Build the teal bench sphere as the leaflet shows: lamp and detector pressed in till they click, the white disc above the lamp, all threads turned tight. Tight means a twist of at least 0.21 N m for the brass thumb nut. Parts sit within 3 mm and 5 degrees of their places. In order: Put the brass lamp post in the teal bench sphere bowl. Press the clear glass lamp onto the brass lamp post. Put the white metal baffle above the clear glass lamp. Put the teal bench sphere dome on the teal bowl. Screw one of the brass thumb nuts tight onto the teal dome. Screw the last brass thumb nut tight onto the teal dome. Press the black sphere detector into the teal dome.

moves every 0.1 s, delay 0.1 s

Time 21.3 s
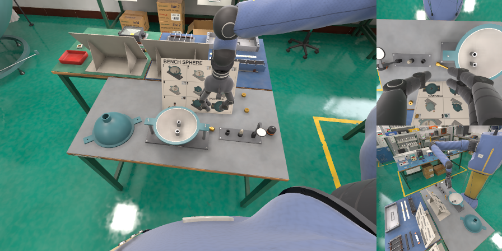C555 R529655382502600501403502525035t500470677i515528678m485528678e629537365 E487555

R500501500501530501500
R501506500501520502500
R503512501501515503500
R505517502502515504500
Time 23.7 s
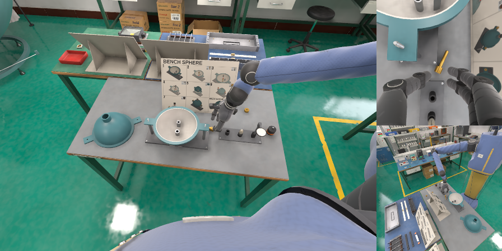C555 R535696388478597513514490599036t500470677i515528678m485528678e649565349 E487555

hold
R499499499
hold
hold
hold
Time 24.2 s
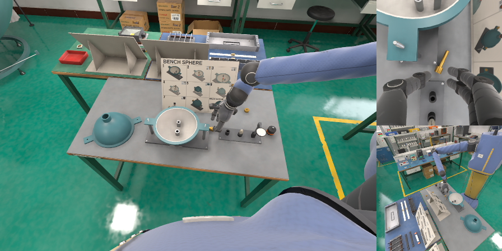C555 R535696388478597513514490599036t500470677i515528678m485528678e649565349 E487555

hold
hold
R501498499
hold
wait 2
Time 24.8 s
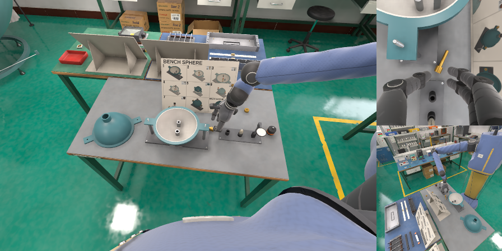C555 R535696388478597513514490599036t500470677i515528678m485528678e650565349 E487555

R498505499e499501501
R497511499e497505502
R496514499501500500500e496508502
R496514500e497507502
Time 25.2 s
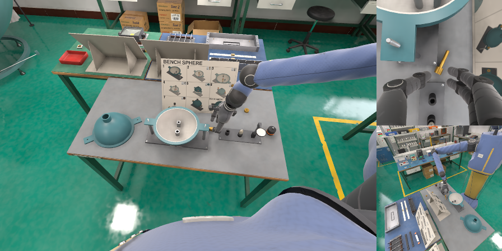C555 R535700388478597513514490599036t500470677i515528678m485528678e648566350 E487555

R496513501
R496513501
R496513500
R496511500
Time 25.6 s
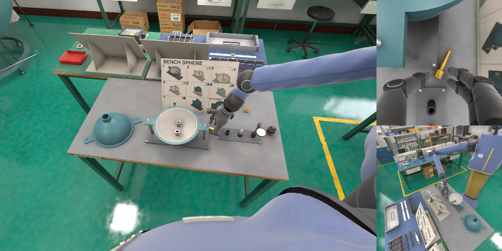C555 R533707389478597513514490599036t500470677i515528678m485528678e646570351 E487555

R497506500
R499501500
hold
hold
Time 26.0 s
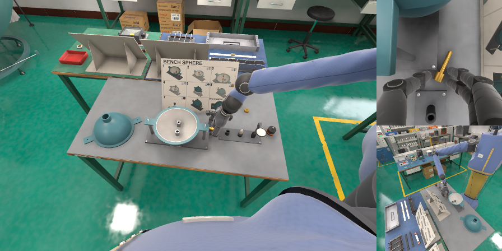C555 R533709389478597513514489599036t500470677i515528678m485528678e644572352 E487555

R499500499
R499501499
R499501499
hold
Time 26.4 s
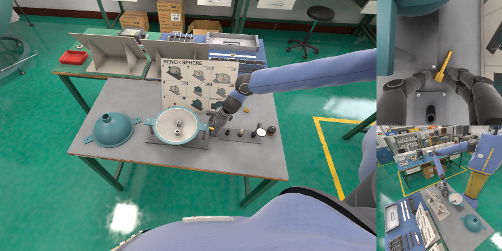C555 R533710389478597513514489599036t500470677i515528678m485528678e644572352 E487555

hold
hold
R499500499
R499501499
hold
Rt500499500
hold
hold
Rt500499500
R500499499
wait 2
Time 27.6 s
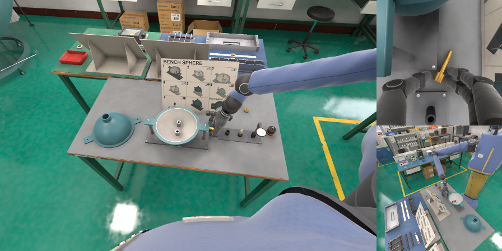C555 R533710389477597513514490599036t500470676i515528678m485528678e644572352 E487555

hold
R499498498500500500500t500504500i500495500m500495500
hold
R499499499t500505500i500495500
R499500499t500505500i500494500m500495500
Rt500504500i500495500m500495500
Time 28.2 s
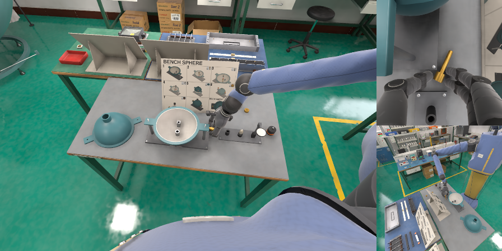C555 R533711389477597513514490599027t500474676i515524678m485524678e644572352 E487555

Rt500505500i500494500
Rt500505500i500494500m500495500
Rt500499500i500500499m500495500
Rt500499500m500499500
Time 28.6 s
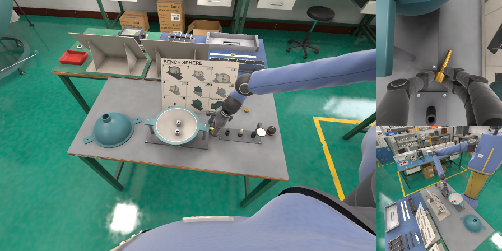C555 R533711389477597513514490599019t500478677i515519679m485519678e644573352 E487555

Rt500504498i500496498m500499499
Rt500508498i500493499m500497499
Ri500493499
Rt500507498m500495498
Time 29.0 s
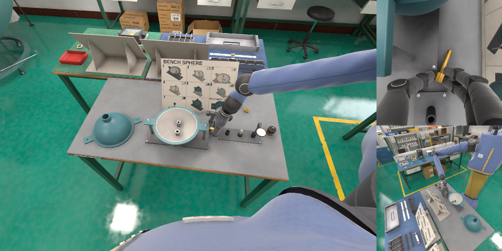C555 R533711389477597513514490599017t500479676i515518678m485519678e644573352 E487555

Rt500507498i500493498m500493498
hold
Rm500494498
hold
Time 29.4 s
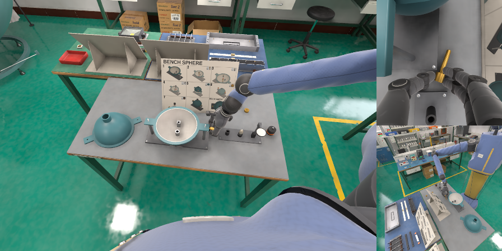C555 R533711389477596513514490599016t500480676i515517678m485519678e644573352 E487555

hold
R499492499
R499485499
R499481499t500507498m500493498e504490499
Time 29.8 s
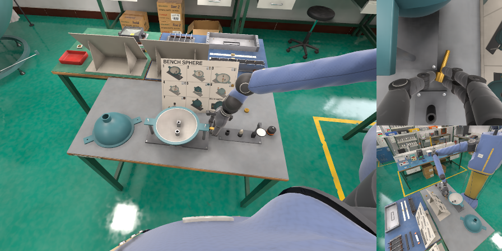C555 R532709389477596513514490599013t500481676i515514677m485519678e645572352 E487555

R500481498m500492497e502489500
R499481499
R499481499i500497499
R499481499
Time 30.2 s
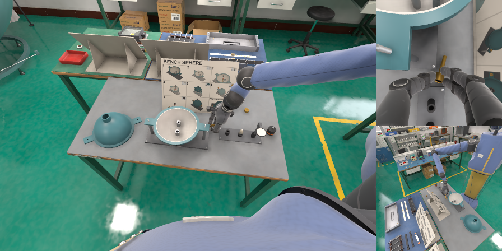C555 R533701389477596513514490598011t500482676i515511676m485519678e646568352 E487555

R499481499
R499482498
R500482499
R499483499
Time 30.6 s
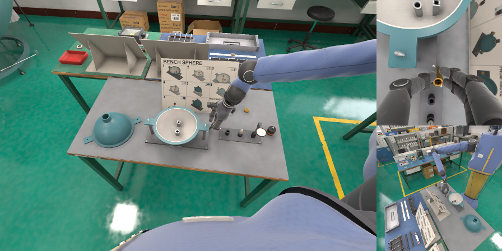C555 R533694389477596513514490599009t500482676i515509676m485518678e648565351 E487555

R499485499
R499489499
R499493499
hold
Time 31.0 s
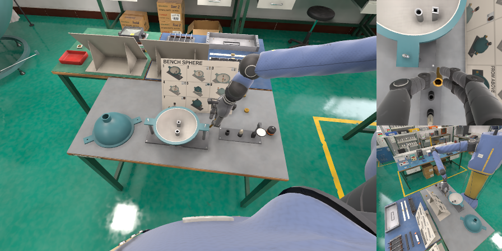C555 R532688389477596513514490598009t500482676i515509676m485518678e649562350 E487555

R499498499e501497500
hold
hold
hold
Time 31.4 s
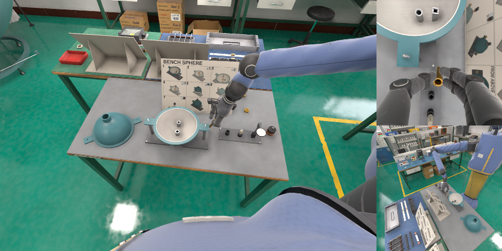C555 R532689389477597513514490599009t500482676i515509676m485518678e649561350 E487555

R499487498501496498500
R498476498502491497500
R495469498503486496500
R493467497503483495500e493482507
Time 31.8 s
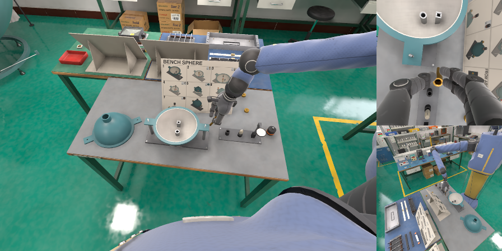C555 R532682389479597513504488599009t500482676i515509676m485518678e648559351 E487555

R490466496503482494500e489478511
R487466495502482494500
R483468495502482494500
R479471493502481494500
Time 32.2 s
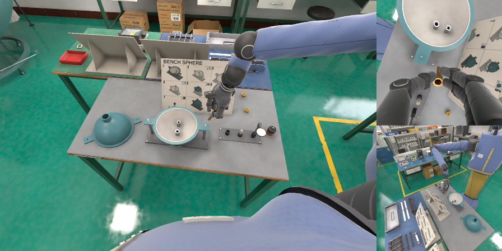C555 R528668388482598512477484596009t500482676i515509676m485518678e645550355 E487555

R476474492502481494500
R473477492502482494500
R470481491502482494500e467485522
R468485490502481494500e465486522
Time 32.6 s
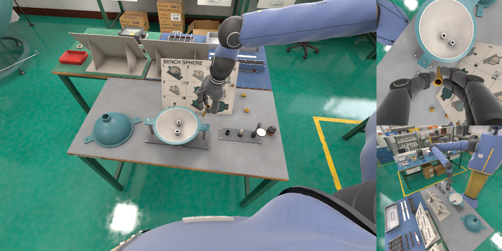C555 R518658385487599511450484585009t500482676i515509676m485518678e634544363 E487555

R467489490501481495500m500491497e462489521
R466494489501482495500e459492521
R466499489501482495500e459495520
R467503489501481495500
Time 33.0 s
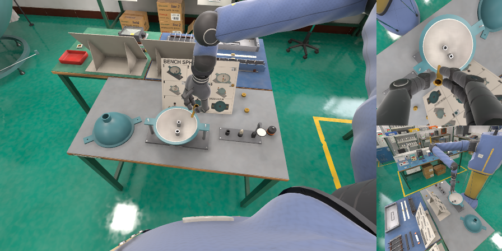C555 R504655380492599510427487567009t500482676i515509676m485518678e616538373 E487555

R468509490501481495500e456497517
R470514491501482495500e455488515
R473519491500482495500e458493513
R478522492500482495500e464506511
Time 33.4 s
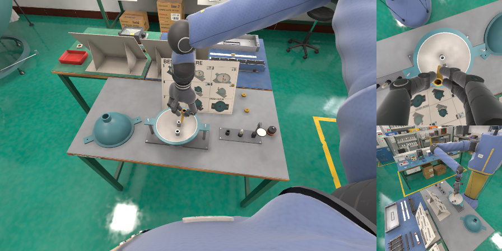C555 R491660377497599510411493544009t500482676i515509676m485518678e596534380 E487555

R484524495500483496500e473513508
R490525496500485497500e482515505
R495521497500488498500e487512503
R497513498500491498500e493509502
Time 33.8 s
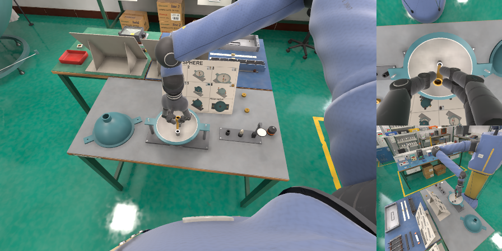C555 R485671375500600508402499521009t500482676i515509676m485518678e583538384 E487555

R499512498500495499500e497510501
R499511498
R499505499
R499503499
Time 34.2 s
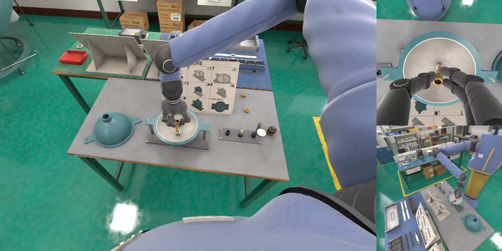C555 R485677375501600508401500515009t500482676i515509676m485518678e580542385 E487555

R499501499
hold
hold
hold
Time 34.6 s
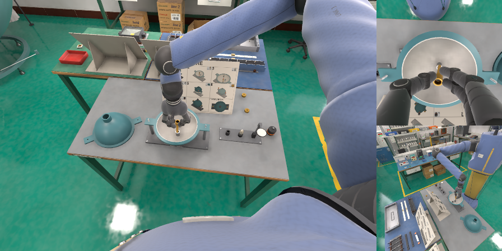C555 R485678375501600508401500515009t500482676i515509676m485518678e579543385 E487555

R498500498504500498500
R497503498507500496500
R496504498508500495500
R497503499507500496500
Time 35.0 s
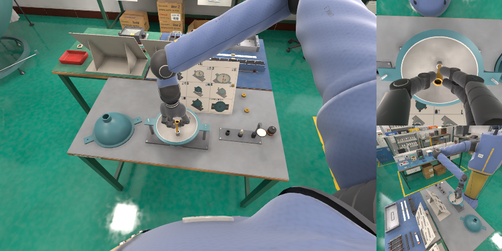C555 R484679375504599515401502515009t500482676i515509676m485518678e575543386 E487555

R498501499505500497500
R499500498
R499499498501500499500
R499499499501500499500
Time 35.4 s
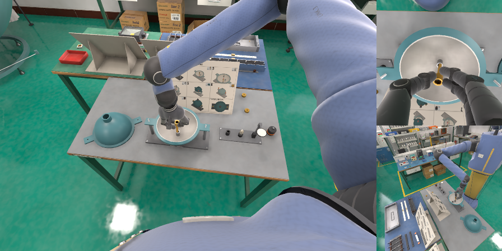C555 R484680375508598520401505515009t500482676i515509676m485518678e568543387 E487555

R499499499
hold
hold
R500498499
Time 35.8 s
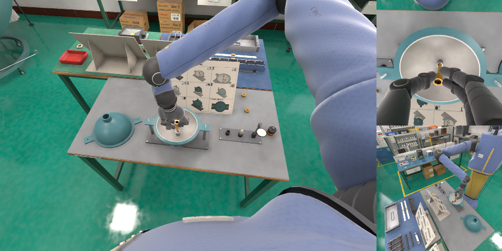C555 R484680375508597521401505515009t500482676i515509676m485518678e567543387 E487555

R500498500
R500498500
R499498500
hold
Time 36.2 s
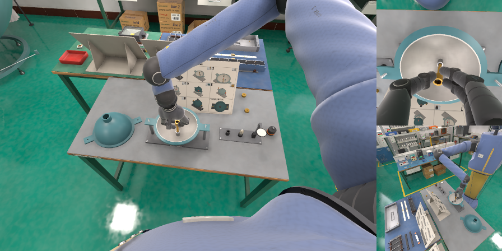C555 R484680375508597521401505515009t500482676i515509676m485518678e567543387 E487555

R499498499
hold
hold
hold
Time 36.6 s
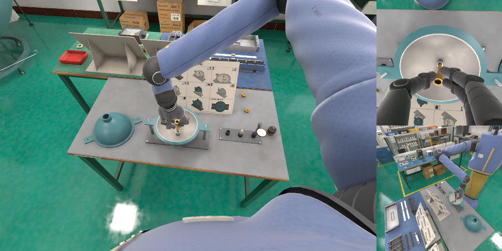C555 R484680375508597521401505515009t500482676i515509676m485518678e567543387 E487555

R500499499
R500500499
R500502499
R499503499
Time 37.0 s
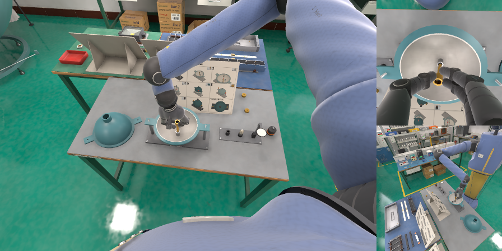C555 R484680376508597521401505515009t500482676i515509676m485518678e567543387 E487555

R499503499
R499502499
R499502499
R499502498
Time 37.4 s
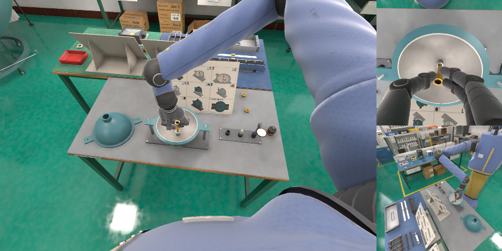C555 R484682376508597521401505515009t500482676i515509676m485518678e567545387 E487555

R500503498
R500503499
R499503499
R499502499
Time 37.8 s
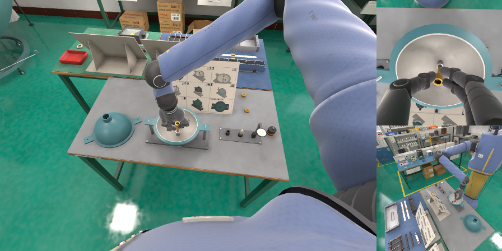C555 R484684376508597521401505515009t500482676i515509676m485518678e567546387 E487555

R499503498
R500503498
R500503499e501502501
R499502499e501502501
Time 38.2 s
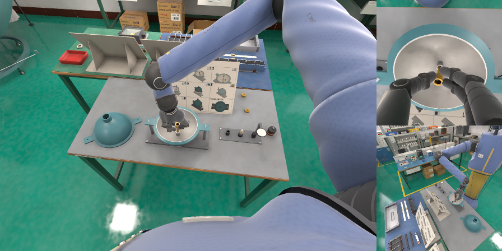C555 R485686375508597521401505515009t500482676i515509676m485518678e567548387 E487555

R499502499e501502501
R499503499
hold
hold
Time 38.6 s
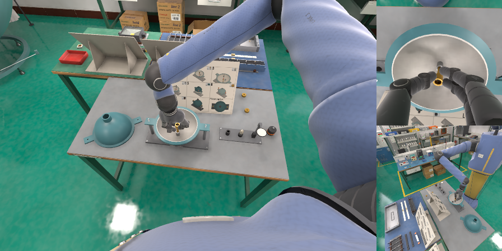C555 R484687376508597521401505515009t500482676i515509676m485518678e566547387 E487555

hold
hold
Rt500503499m500492497
Rt500501500m500497499
Rt500499500i500501500m500501500
